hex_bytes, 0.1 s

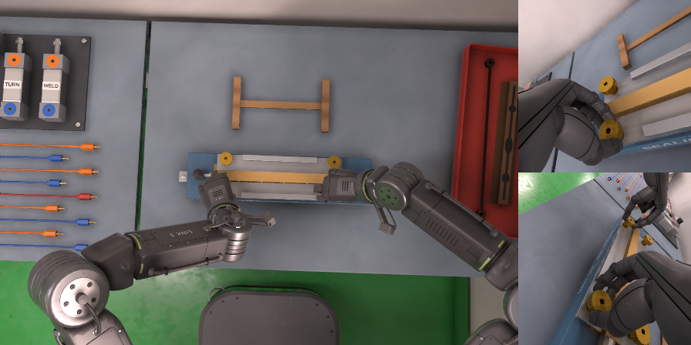R 154 1174 80, 2 100 0, -100 2 9, 19, tips 11 24 104, 22 55 105, 5 56 105, -8 34 50, -18 33 45. L -76 1171 88, 0 100 -1, 34 -1 -94, 20, tips 14 -23 104, 20 -55 105, 5 -56 105, -8 -34 52, -18 -34 47. Base. Camera 1240, 0 99 11, 100 0 0

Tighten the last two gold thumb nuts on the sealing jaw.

80280380181080A9CAEE77FE7A382780882A80D80582880E8017FF7F07FD80E7E97FA7FC7F57F28129CDEF77F185282480E7D080E8057D180E8018007F0800800800800800800
